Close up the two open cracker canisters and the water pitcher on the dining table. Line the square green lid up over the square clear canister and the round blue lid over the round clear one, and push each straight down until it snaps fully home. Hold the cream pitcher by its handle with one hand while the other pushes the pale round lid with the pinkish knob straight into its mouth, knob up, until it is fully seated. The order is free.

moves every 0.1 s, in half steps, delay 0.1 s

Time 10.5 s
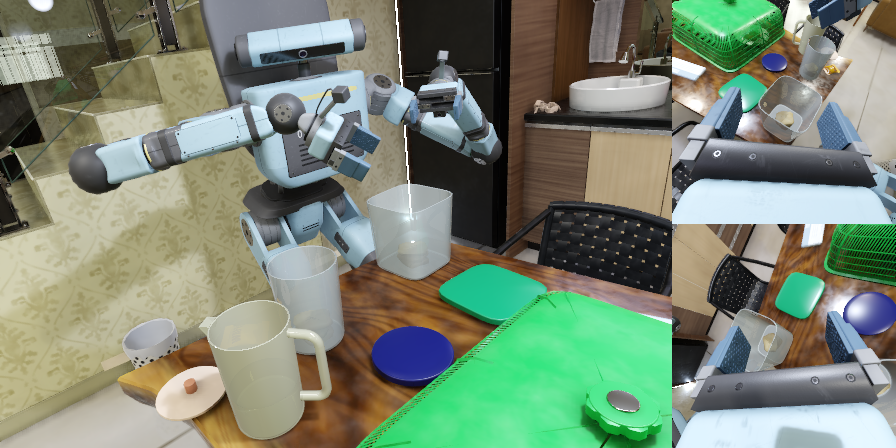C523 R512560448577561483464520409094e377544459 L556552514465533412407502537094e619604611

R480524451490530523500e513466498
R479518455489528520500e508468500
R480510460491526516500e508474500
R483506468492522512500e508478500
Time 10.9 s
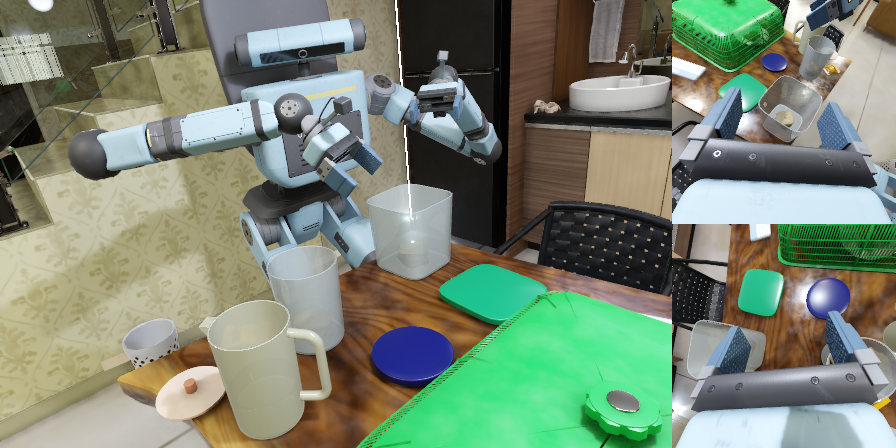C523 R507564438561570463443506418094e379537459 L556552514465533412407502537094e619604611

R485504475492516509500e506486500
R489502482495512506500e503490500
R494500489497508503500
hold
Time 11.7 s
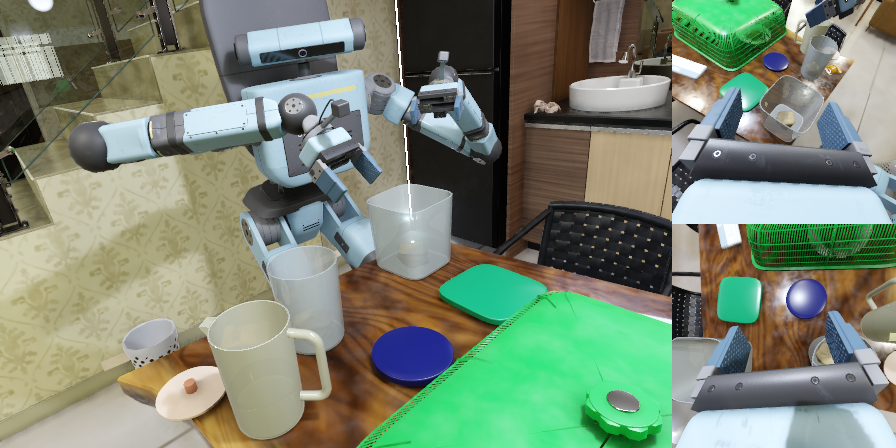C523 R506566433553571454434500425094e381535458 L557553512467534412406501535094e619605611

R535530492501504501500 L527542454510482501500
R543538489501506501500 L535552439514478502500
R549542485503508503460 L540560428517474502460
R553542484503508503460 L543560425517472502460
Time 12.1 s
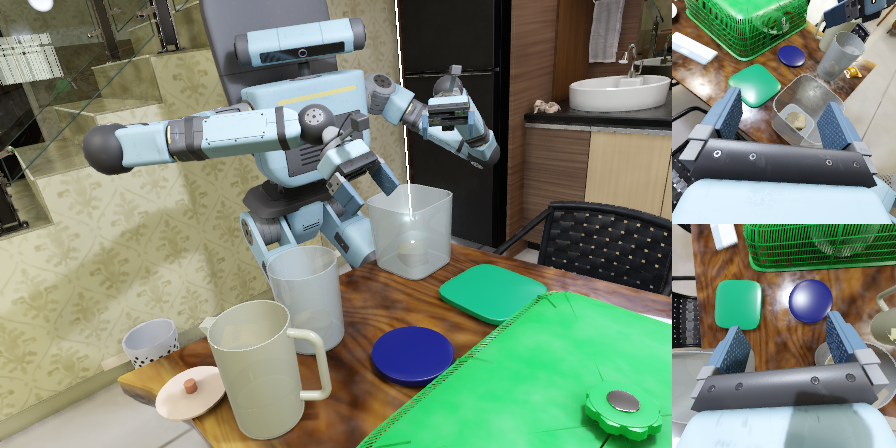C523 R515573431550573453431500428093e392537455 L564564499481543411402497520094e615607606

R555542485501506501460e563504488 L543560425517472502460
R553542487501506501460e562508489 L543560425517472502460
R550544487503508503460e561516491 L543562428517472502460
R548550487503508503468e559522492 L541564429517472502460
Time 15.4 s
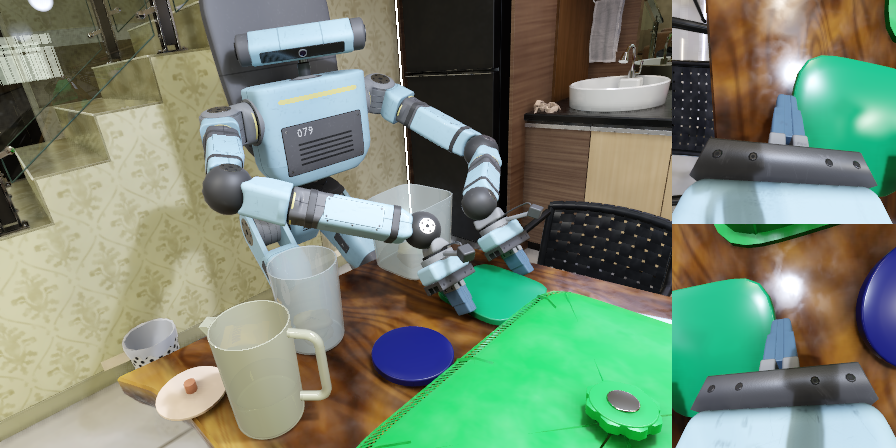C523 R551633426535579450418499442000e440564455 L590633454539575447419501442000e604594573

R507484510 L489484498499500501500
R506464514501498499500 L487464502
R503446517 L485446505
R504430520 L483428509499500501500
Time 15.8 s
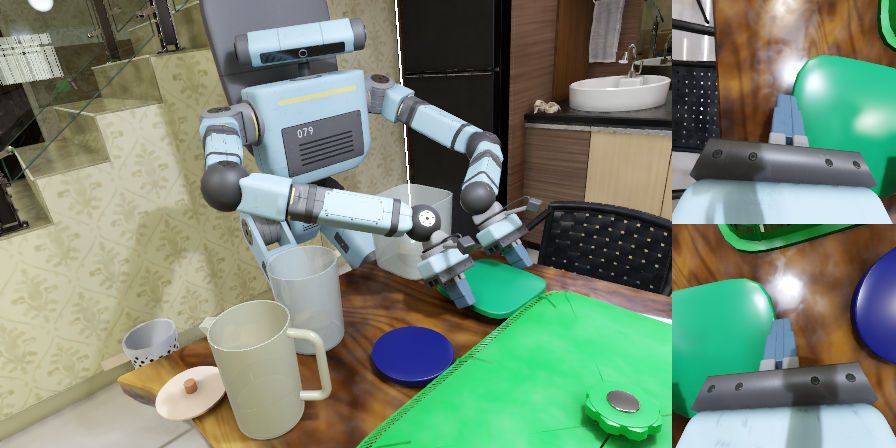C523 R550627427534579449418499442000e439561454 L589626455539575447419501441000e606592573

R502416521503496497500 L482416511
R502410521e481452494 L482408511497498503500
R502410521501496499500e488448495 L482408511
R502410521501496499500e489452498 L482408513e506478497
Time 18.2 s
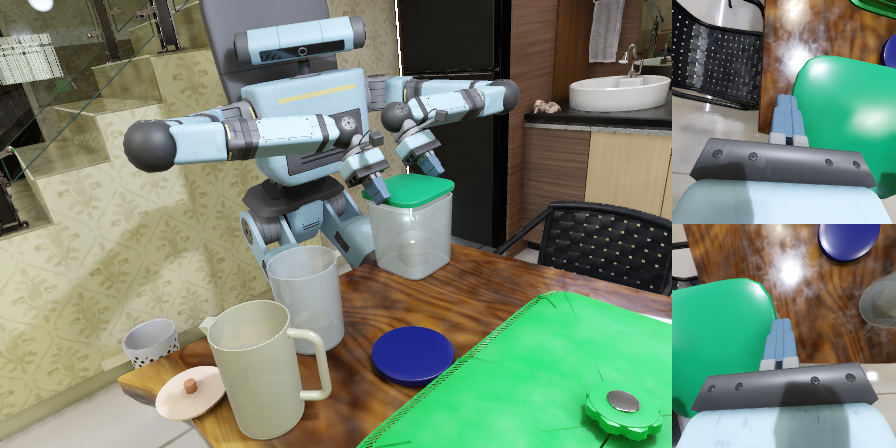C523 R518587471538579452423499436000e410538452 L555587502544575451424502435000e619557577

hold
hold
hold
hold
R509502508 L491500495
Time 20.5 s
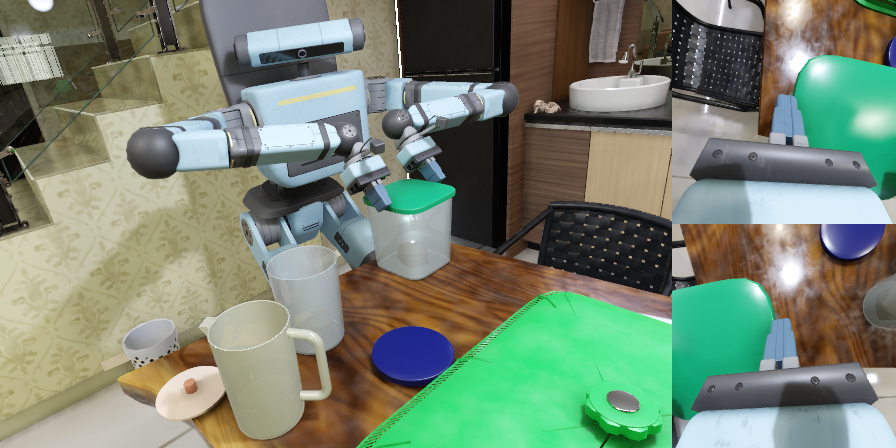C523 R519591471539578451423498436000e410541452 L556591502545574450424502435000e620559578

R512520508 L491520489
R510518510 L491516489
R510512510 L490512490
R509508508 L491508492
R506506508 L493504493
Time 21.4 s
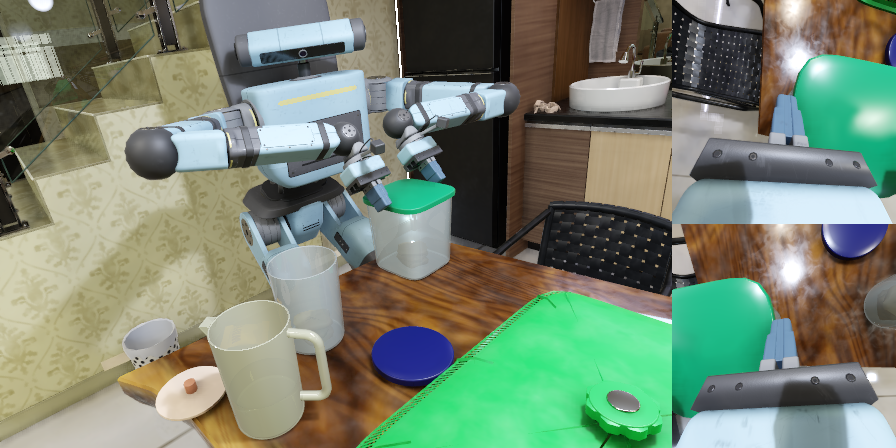C523 R518591470540579453424500435000e409540452 L556590503543575450424501435000e621559580

R485478478501504499500 L517476505499502501500
R487474464500508500500 L517468488499506501500
R488478448501514501500 L517464470500508500500
R495490429503520500500 L518468443499514499500
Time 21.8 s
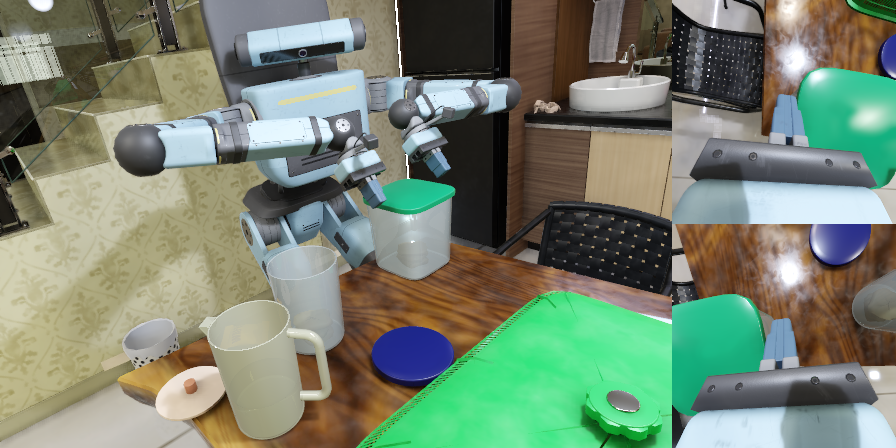C523 R515585463536579451420500440000e404538453 L560584500541575448421500438000e623555582

R498504414503526500540e497500500 L517474423499518499500
R504518405501530501540e510504498 L519480412497520500500
R508526403500532500540e520512496 L521482404496522499500
R511536406500532500522e531516496 L519486403496524499500
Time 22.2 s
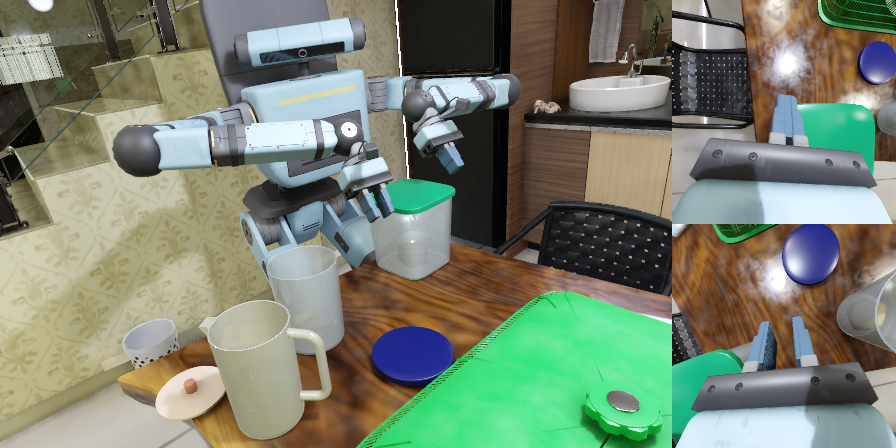C523 R515588442525580446409501459041e405540452 L564579482533574441413500451000e620553578

R511542409501532501500 L518488405496524499500
R511548412501532501500 L518492407496522499500
R511554415500532500500 L518494410497520497500e479492472
R511562420500532500500 L517496417497520497500
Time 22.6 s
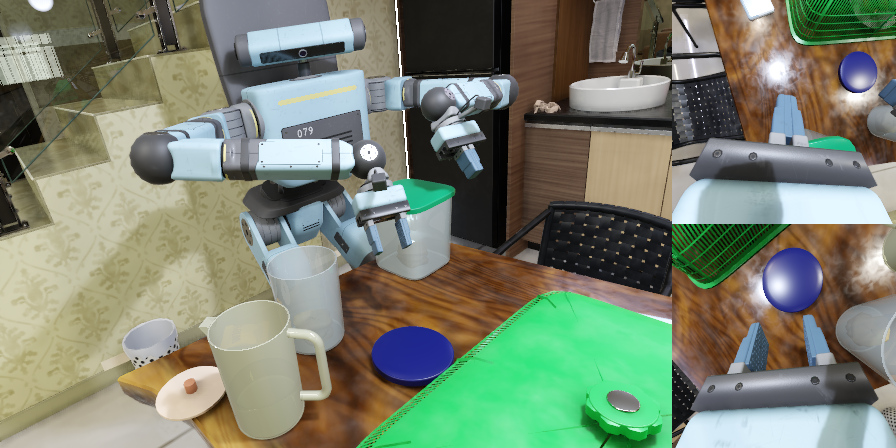C523 R518600420509581442401500485045e414545452 L568576459523572435405500467000e616552572

R511568426501532501500 L514496423497518500500
R510574433503532500500 L513502430497516500500
R508576439501532499500 L512504437497516500500
R507570449500528500500 L509502449497512500500
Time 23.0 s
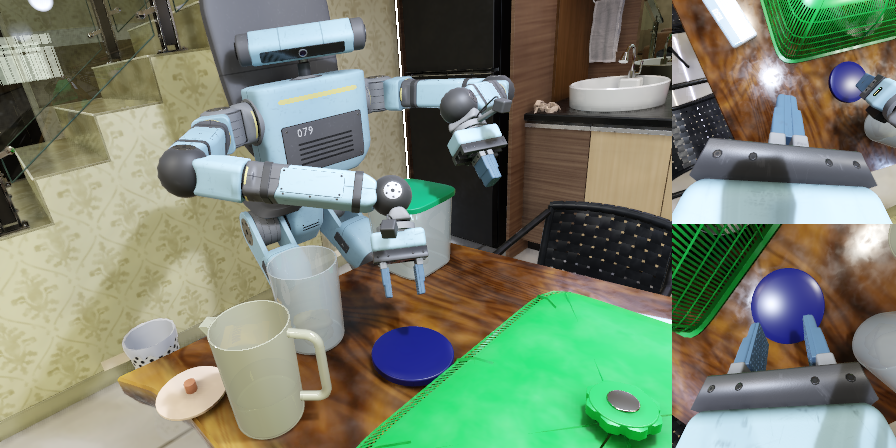C523 R519614407496582443400501507045e425554452 L571576446515572432402500478000e610552566

R506558462500522500500e543528507 L507502460499510499500
R505542474500516500500 L505502474499506499500
R502528486500510500500 L504502484499504499500
R500514494
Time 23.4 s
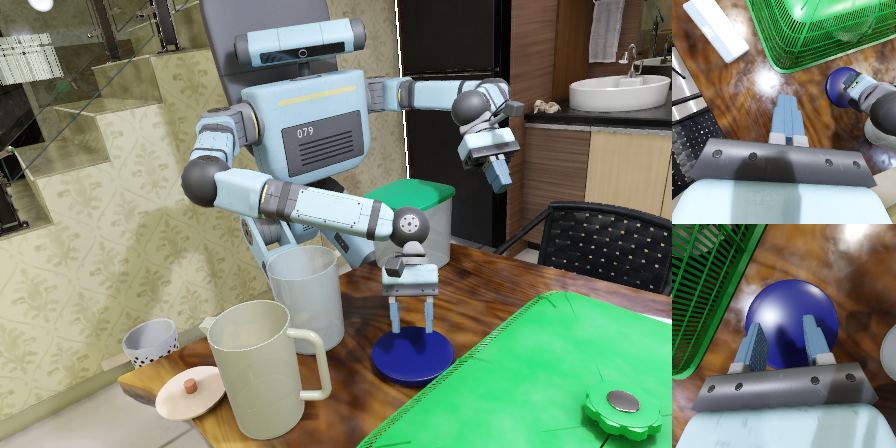C523 R520624401489583445402500520045e432559453 L572577439512571431401500483000e607553563

hold
hold
L500500500
hold
R500504500
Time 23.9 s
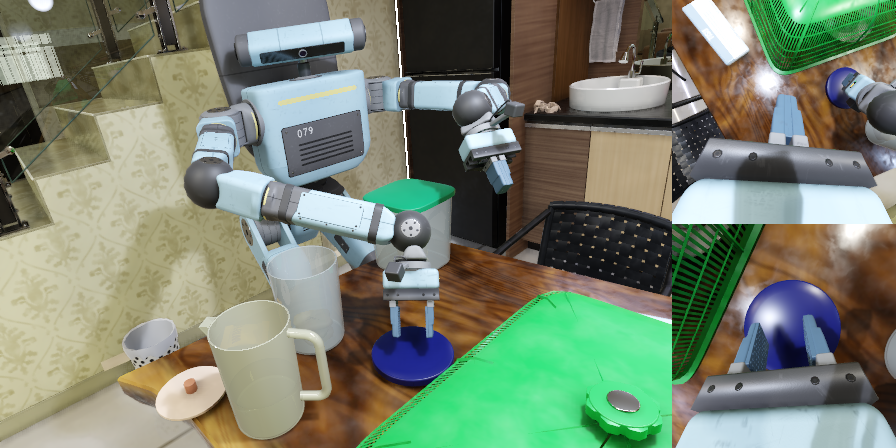C523 R520624401489582445402500520045e432559453 L572577439512571430401500483000e607553562

R501508501
R501512501
R500518500
R499522501
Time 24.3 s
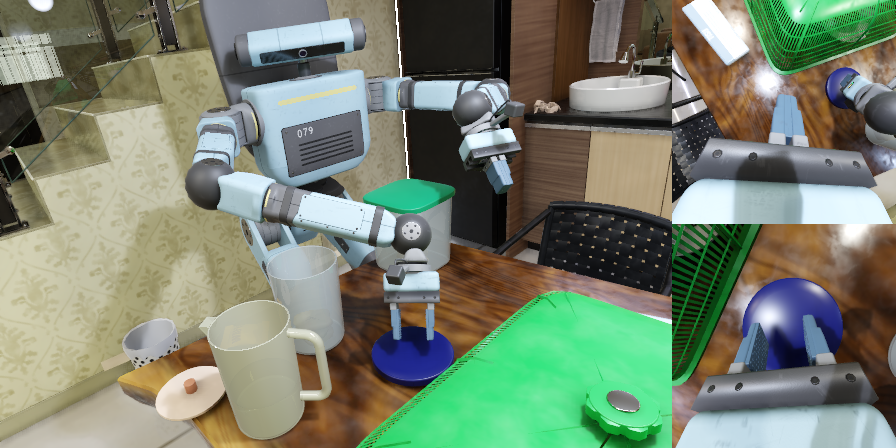C523 R520627401489582445402500520045e433561453 L572577439512571430401500483000e607553562

R500522503
R503516503
R506512505
R516510509500498500500
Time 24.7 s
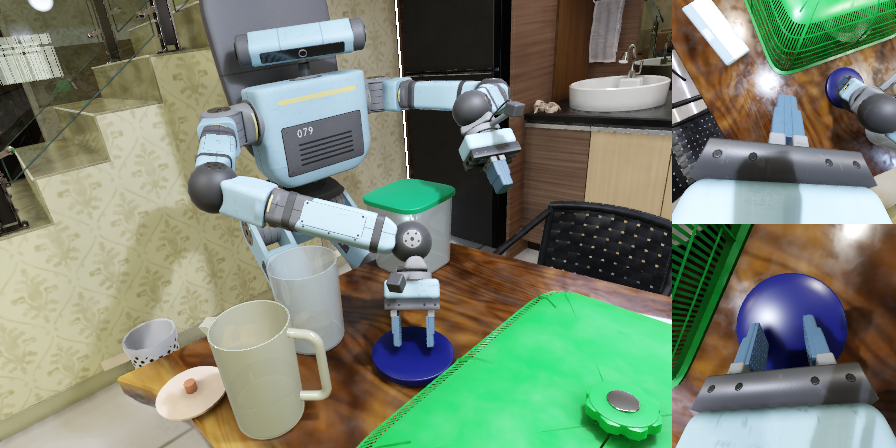C523 R520630401489582444402500520045e434562454 L572576439512571430401500483000e607553562

R529512516500494500500
R546512524500490500500
R558512532501488501500
R565512536503488500500
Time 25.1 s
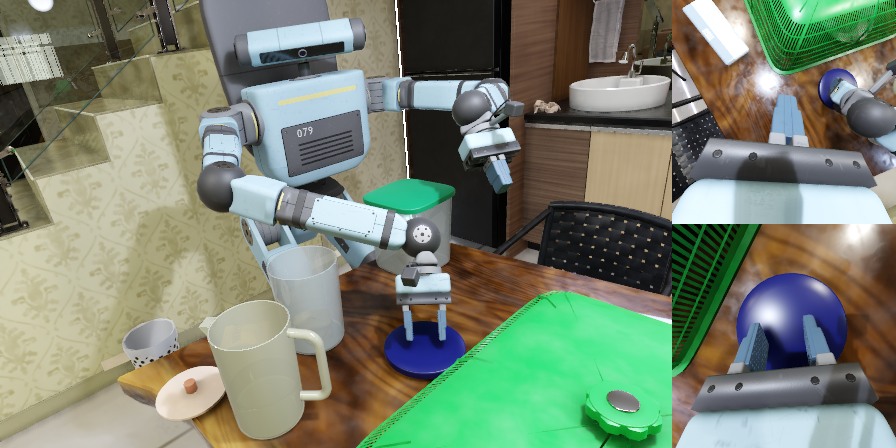C523 R529630406492582443401500514045e440563455 L572576439512571430401500483000e607553562

R568510539501486499500
R568510541500486500500
R567510540500486500500e553502516
R562510536501486499500
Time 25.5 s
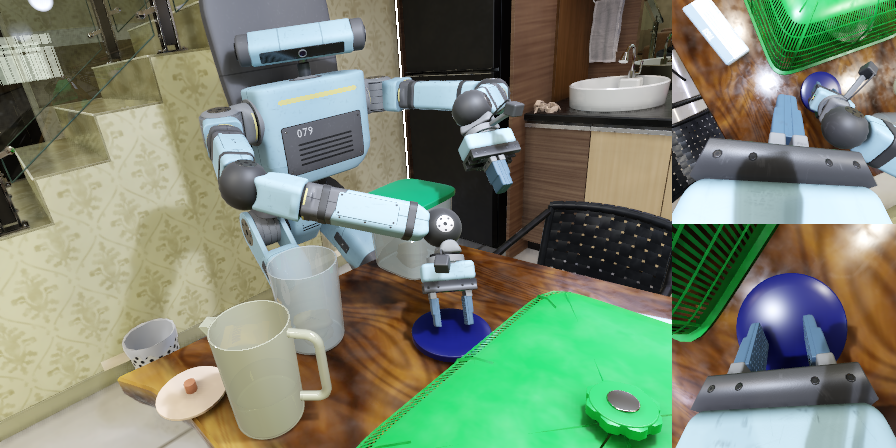C523 R544630414497582443400500504045e451563458 L572576439512571430401500483000e607553562

R558510532501488499500
R543508524500492500500
R528502517500494500500
R507490507 L504506496
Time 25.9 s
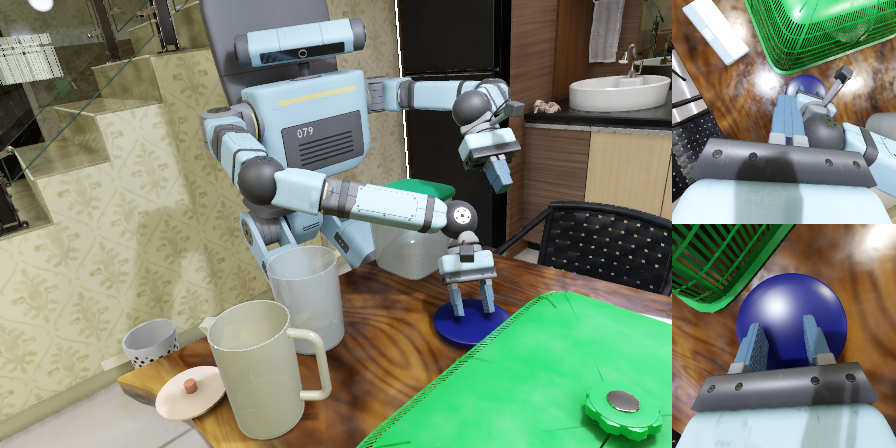C523 R553630420501582443400500498045e457564461 L572577439512571430401500483000e607553562

R490476496500500500500 L507512493499502501500
R471464490497502500500 L511528485497504500500
R457460490494502500460 L516544474496506499500
R444464489492504500460 L514566461494508500500
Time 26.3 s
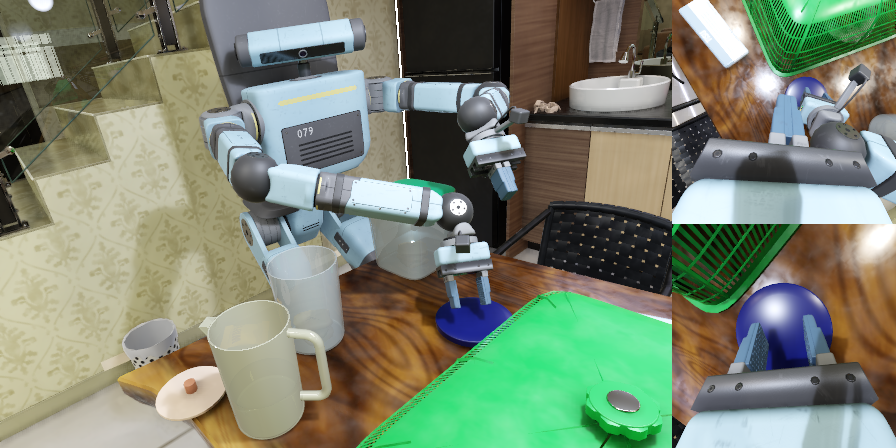C523 R547623418501581441400500498045e451559458 L575582436510569429401500486000e606557562

R440474491492504500460 L512580454494510500500
R446482493493504499500 L505590453493510499500
R455494496494504500476 L497592453493510499500
R462506500494504500500 L493594455493512499500
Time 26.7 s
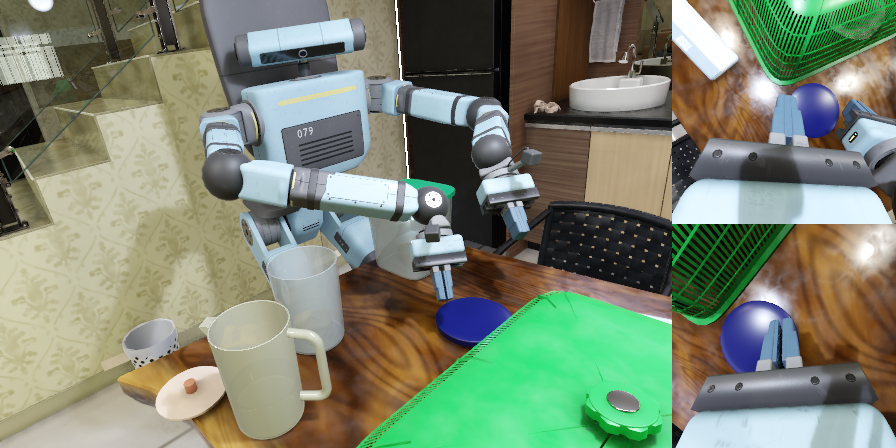C523 R535619417499577436400500501000e440556454 L576604424504566425400500495000e599568557

R469516501494504500500 L494594456493512499500
R476524502 L496588463493510499500
R485526502496502502500e494504500 L496574472494508500500
R489520500 L498552482494506500500
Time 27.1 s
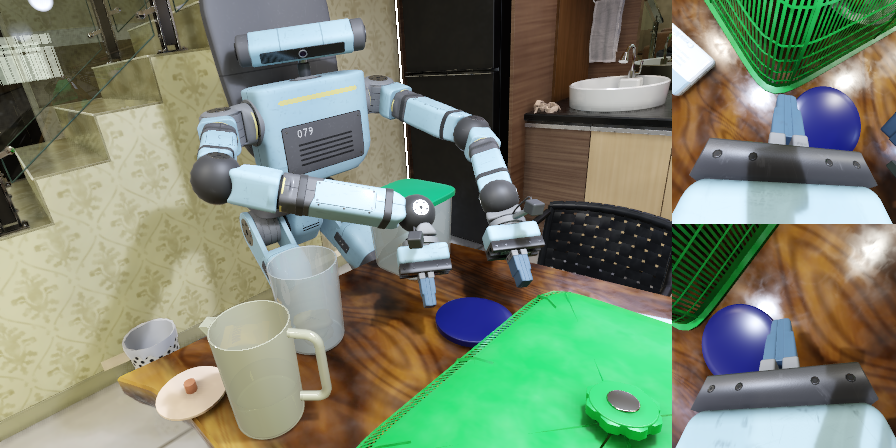C523 R530623417498575433400500503000e436557454 L575620417498563422400500502000e588577552

R494514500 L498532490
L500516497
R499502499 L501504499
hold
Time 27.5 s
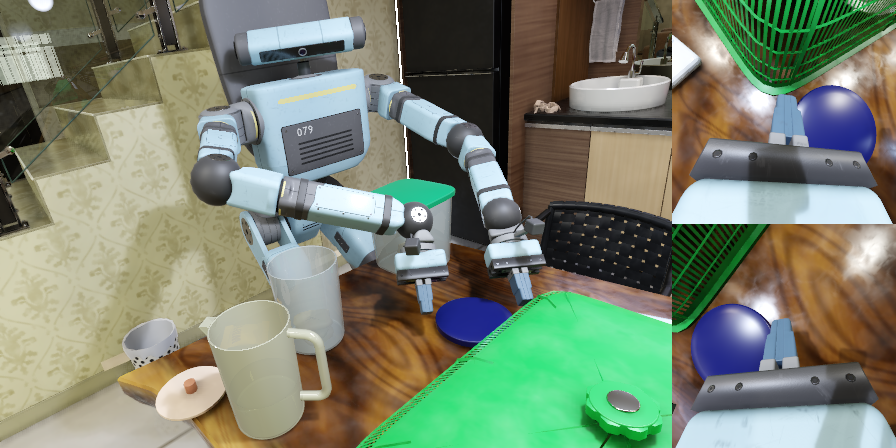C523 R529625417497574433400500504000e436558454 L575624416497561421400500503000e585580551

hold
R501504501 L500504500
R501510501 L500510500
R501518501 L499518501
R501526501 L499524501
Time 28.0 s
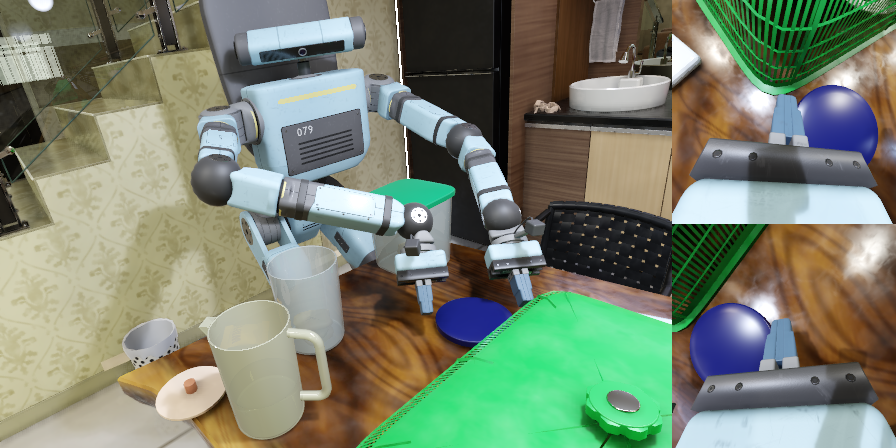C523 R529626417497574433400500504000e436559454 L575626416498561421400500503000e584581551

R503528503 L499528501
R504526501 L497526500
R507518501499500499500 L494518500
R510510501 L490510502
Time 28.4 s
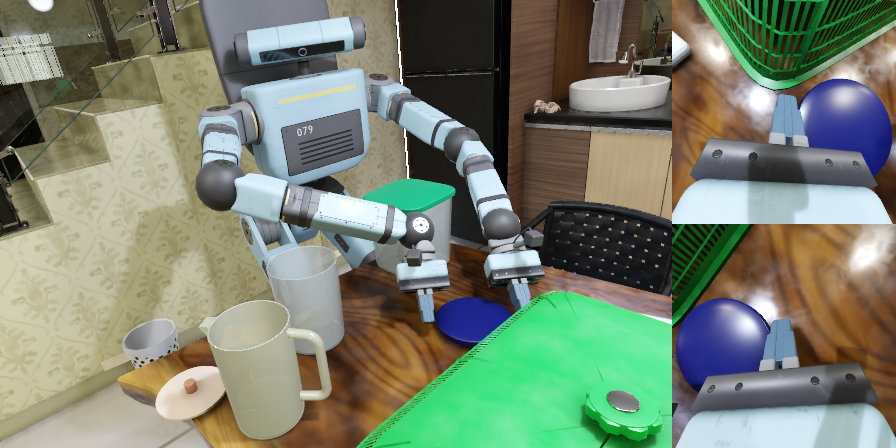C523 R530632418497574433400500504000e438562455 L574631416498561421400500503000e582583550

R511504500 L487506502
R511502500 L489502500
R511500500 L489500500
R513498501 L486498501
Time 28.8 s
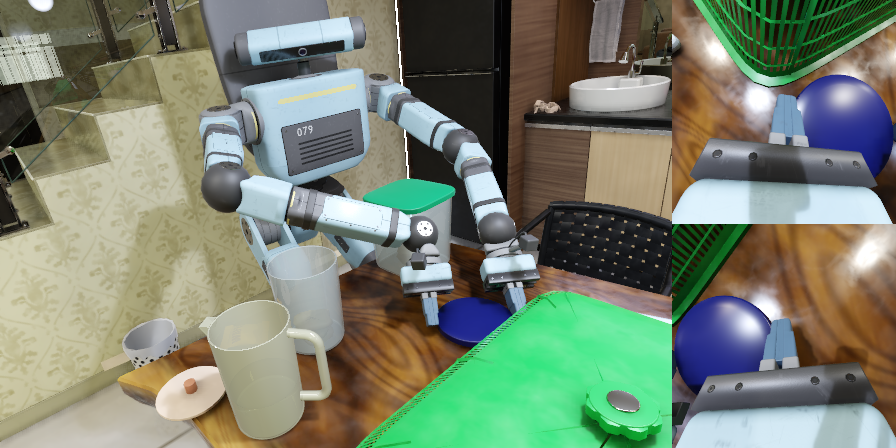C523 R532633418497574433400500504000e440563455 L573632416498561421400500503000e582583551

R513490501 L484490499
R513476501 L481478496500504503500
R509456503500500497500 L479458497
R502440504 L472442498500504503500
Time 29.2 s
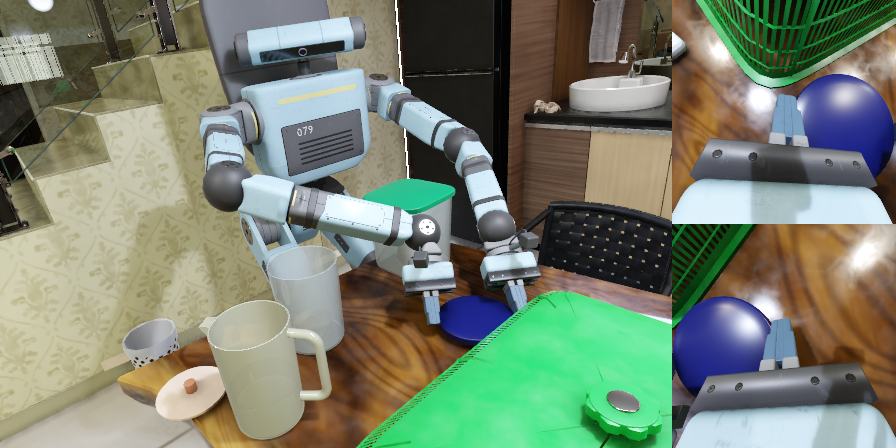C523 R532629417496574433400499504000e440561455 L573628416499562421400501503000e583581551

R492428506500500497500e478456491 L462428500
R482420508500502497500 L452422502500504503500e520462499
R474420511 L442422506499506504500
R464424513 L432426508
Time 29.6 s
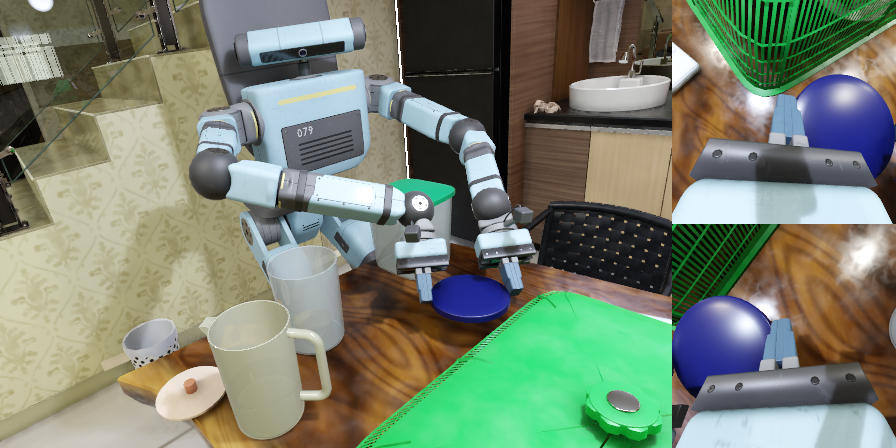C523 R527615418495574433400498506000e432552453 L568614417498562421400502504000e588573551

R455430513501502496500 L424432508
R450434516 L420434510500506503500
R447438516 L416440512
R443444515500502497500 L413444512500506506500
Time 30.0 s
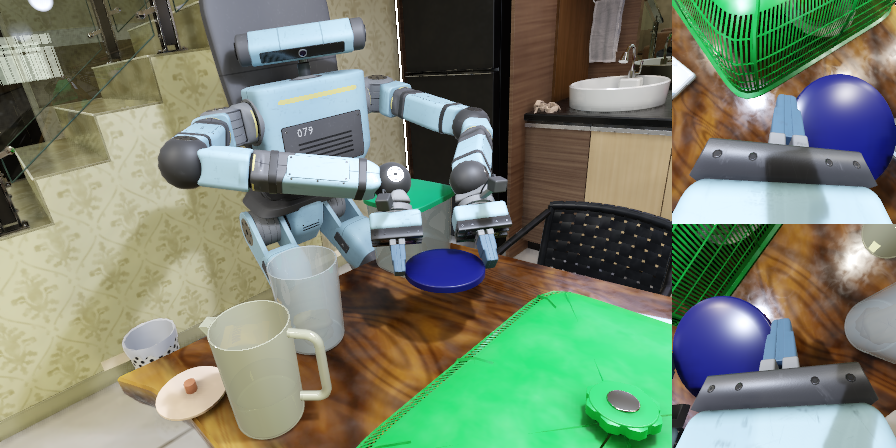C523 R515601421494574433400498507000e418545452 L556600419497562421400502506000e589567550

R437448515e429470503 L407450512
R435452514e427474505 L406452510
R433456514500502494500e425478510 L403458511499506504500
R431460512 L400462511
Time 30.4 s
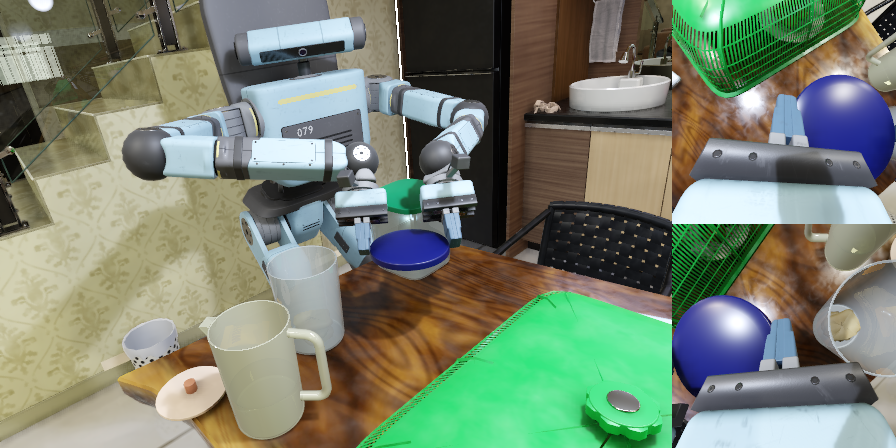C523 R499590424493574433400498508000e402539453 L540590421496562422400502507000e585563547

R428466513500502497500 L397466508500506503500
R425470510 L394470508e458480477
R425476507500502497500 L393478507499506504500e455482478
R425482504 L393484504e450492478
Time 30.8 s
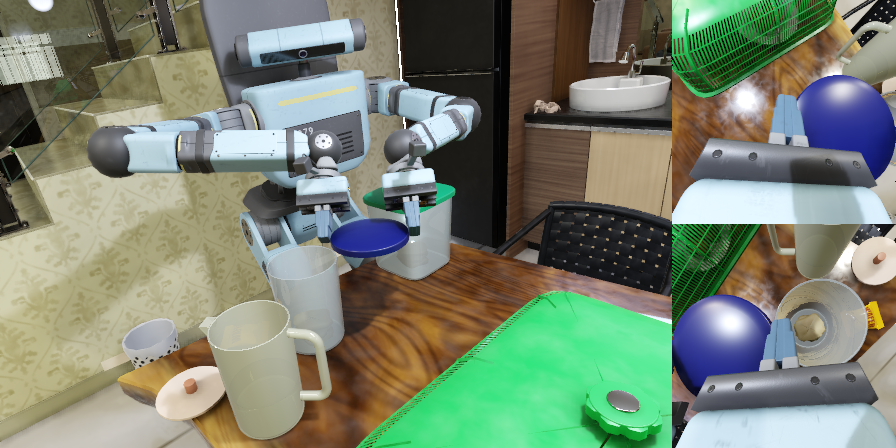C523 R482584426492574433401499510000e384537457 L522583422495562422400502508000e577559542

R424492500501502496500 L392492501e440498474
R423498497 L392498498502506504500
R432508497 L402508496
R445514495498502496500 L414516496
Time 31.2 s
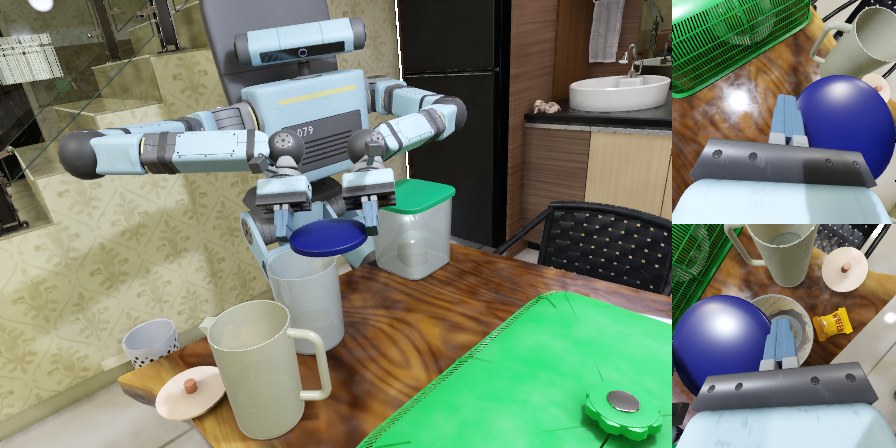C523 R463583426491574434401499512000e366540464 L504582422493562422401502510000e565558537

R464518494 L432520497499504504500
R480518495 L449520499
R496514499 L465516503
R506508500 L475510504
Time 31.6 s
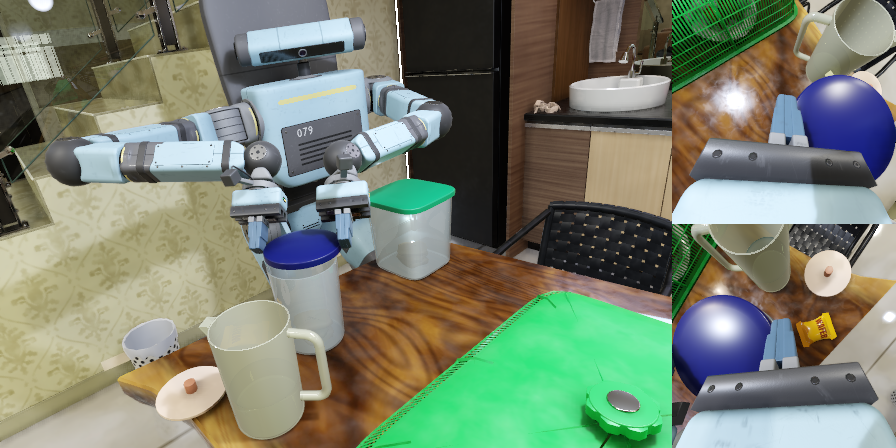C523 R454587425490574433401499513000e359543468 L494587420493562422401502511000e559560536

R510502501
hold
R510498501
hold
hold
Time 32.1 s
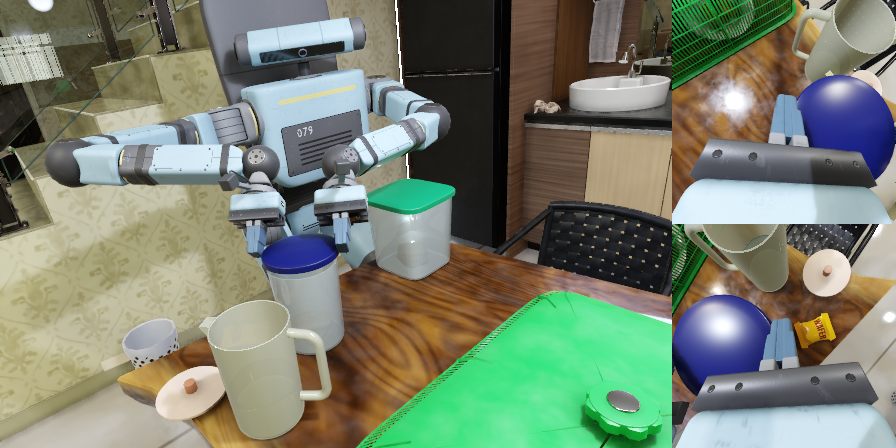C523 R454588425490574433401499513000e359543468 L494588420493562422401502511000e559561536

L479500505
R508500500
R507502501 L478502506
R507502501 L478504506
R510504501 L479506505
R510508501 L479508505
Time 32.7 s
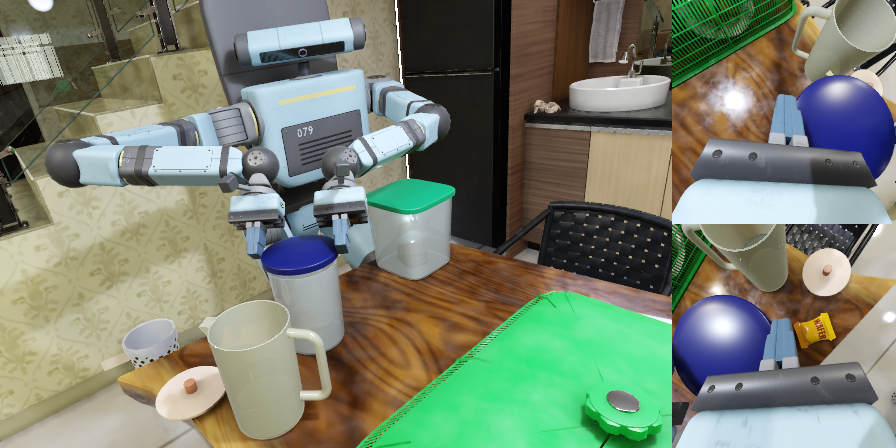C523 R453589425490574433401499513000e359543468 L494589420493562422401502511000e558561536

R510510501 L479512505
R510510498 L479514505
R510512498 L480514504
R511514500 L479514502
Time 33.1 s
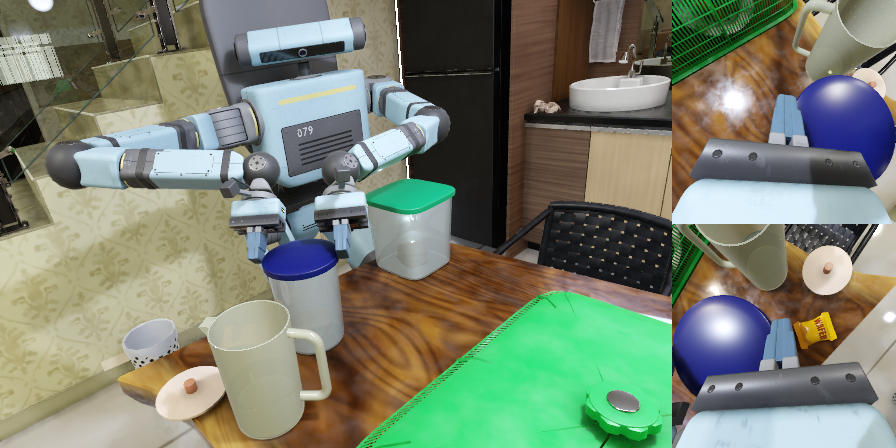C523 R453592425490574433401499513000e359544468 L494591421492561421401502511000e558562536

R510520498 L480522501
R511524497 L480526501
R511524497 L480526501
L479526499503504503500
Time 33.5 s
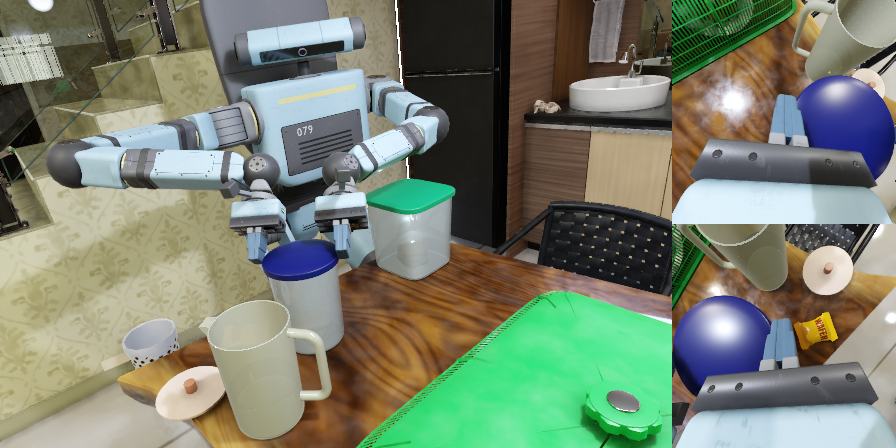C523 R453592426490573432401499513000e359544468 L494591421492561421401501511000e558563536

hold
hold
R511518497 L480522501
R511514497 L480518501
R511510497 L480514501
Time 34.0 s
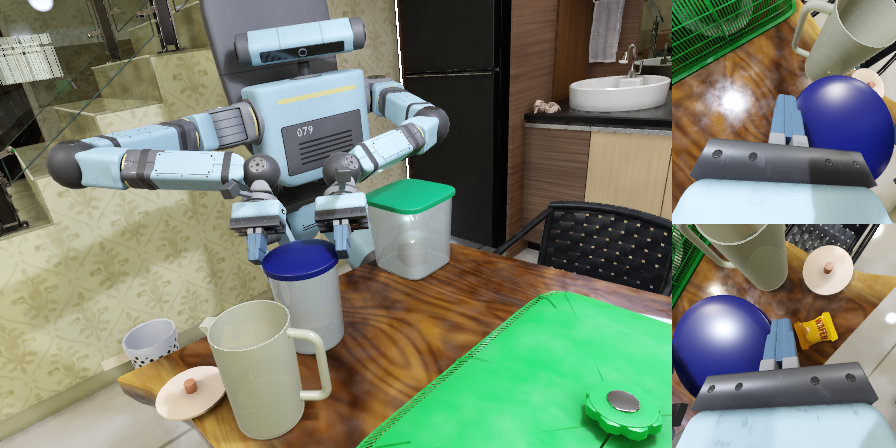C523 R453592426490573432401499513000e359545468 L494591421492561421401501511000e558563536

R510506498 L482508502
R507504498 L485506502
R503502500 L489502503
R496498502 L496500502
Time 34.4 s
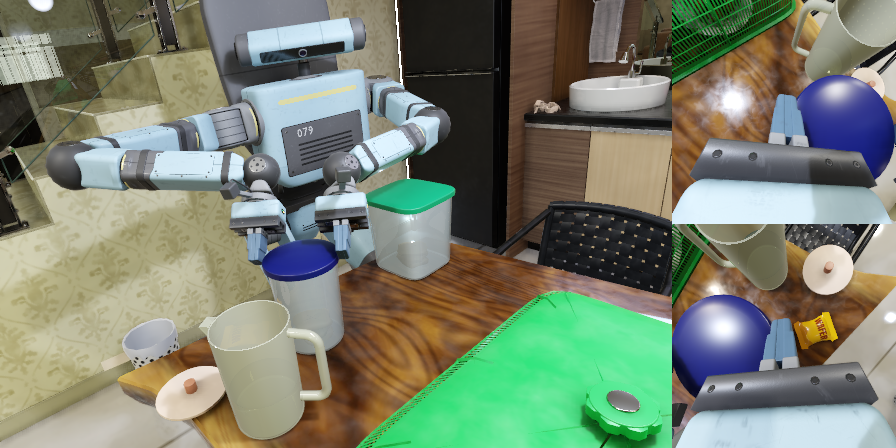C523 R453592426491574433401499513000e359545468 L494591421491561421401501512000e559563536

R487494502 L504496501
R479484499 L516484501
R474476495500498500500 L526470502
R468478484500494500500 L534462507503500500500
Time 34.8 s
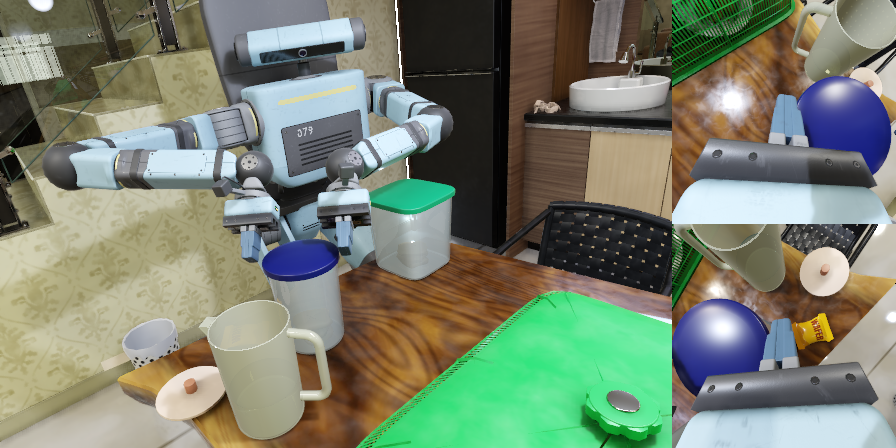C523 R449589425492574433401500512000e354545471 L497587421490561422401500512000e562561537

R459484470500490500500 L540458516506500500500
R452502452500486500500 L549458524506498500500
R447520440500484500540 L553464531507498498540
R449540434501482501540 L555472532508498500500
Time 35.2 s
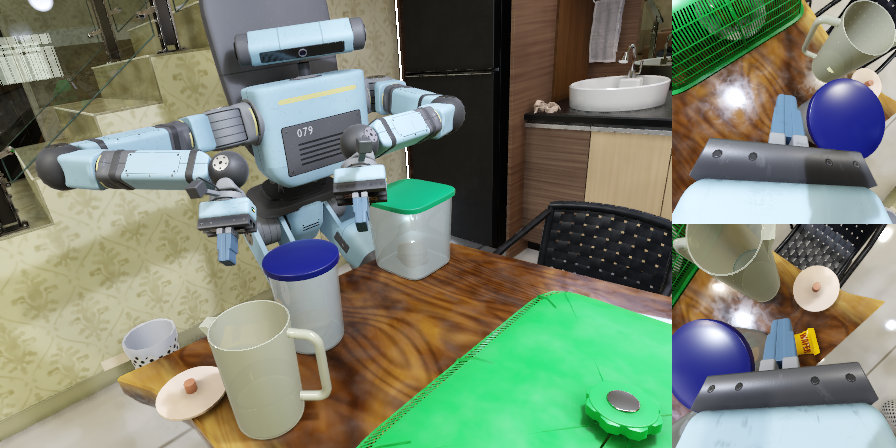C523 R439589416499574433400500502000e345547479 L507579426491565424401500511000e572556540

R452554434503480500540 L552476529508498500500
R457564435501480499537 L548482528
R460572441500480500500 L542488525506500500500
R463578446500480500500 L536492520506500500500
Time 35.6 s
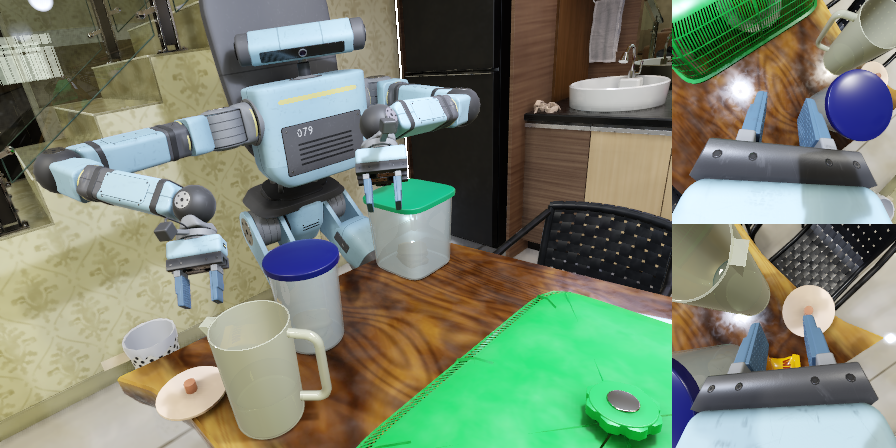C523 R429603401508575434401500487045e341550483 L517574432492568428401500511040e582554544

R467580450500480500500 L532494516504498498500
R473574459500482500500 L523496513503498500500
R479564470500484500500 L519496509503500500500
R487548479500488500500e508496491 L513498507e507498501
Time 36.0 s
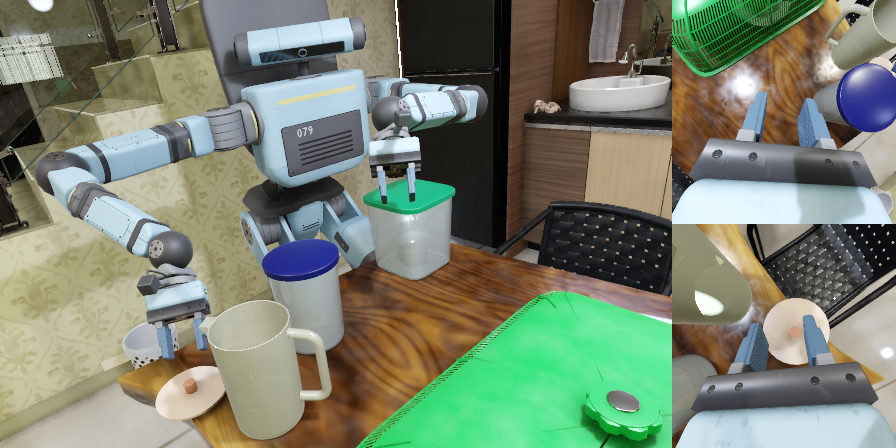C523 R423618392517575436404500473045e342552482 L523573435493570429400500510040e587553547

R490530488500494500500 L507500504e507494504
R497512494 Le503492500
Re500498497
R500500500
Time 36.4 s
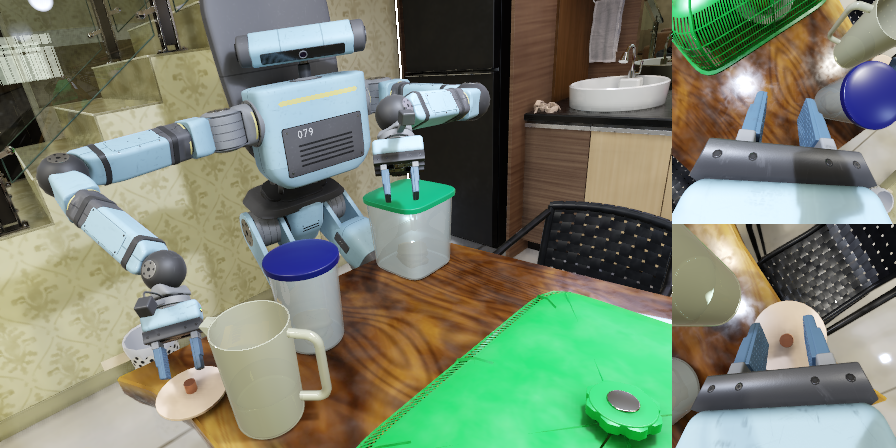C523 R422622390519575437404500471045e342552481 L524573436493571429401500510040e588552547

hold
hold
hold
hold
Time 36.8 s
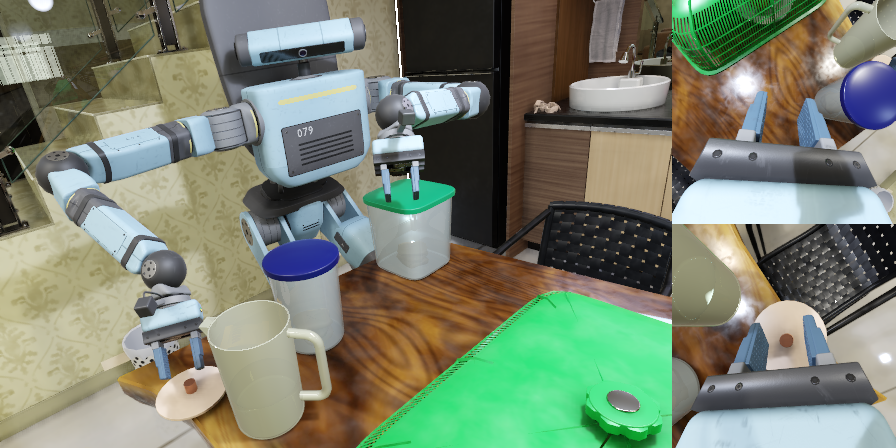C523 R422623390519575437404500471045e343551481 L524573436493571429401500510040e588551547

R500498500 L499500499
hold
hold
hold
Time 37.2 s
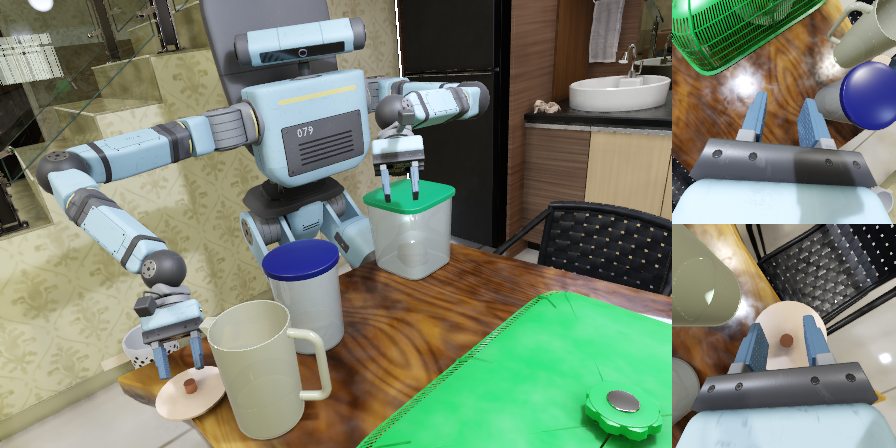C523 R422622390519575437404500471045e343551481 L524573435493571429401500510040e588551547

hold
R500504500
R500508500
R500512500
R501516501
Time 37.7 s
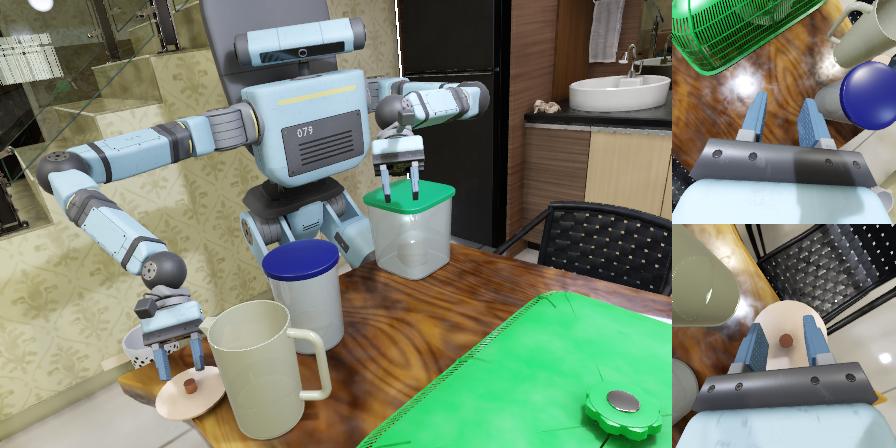C523 R422624390519575437404500471045e343551481 L524573436493571429401500510040e588551547

R501522501
R500526500
R499524499
R500520500
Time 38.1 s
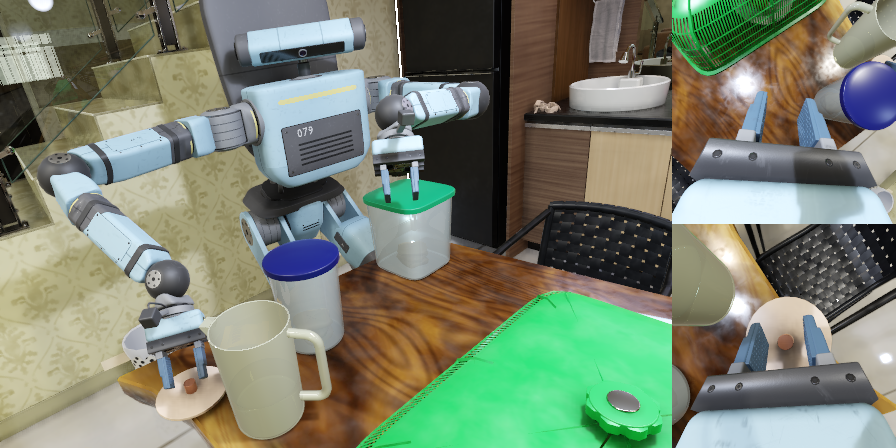C523 R422630390519575437404500471045e344552479 L524573435493571429401500510040e588551547

R500512500
R500508500
hold
hold
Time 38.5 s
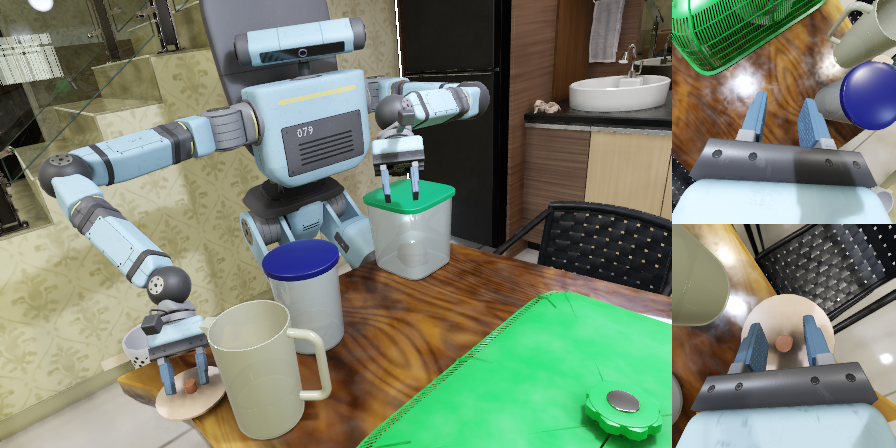C523 R422631390519575437404500471045e345552479 L524573436493571429401500510040e588551547

R500500500500500500460
R500500500500500500460
R500500500500500500460
R500500500500500500472
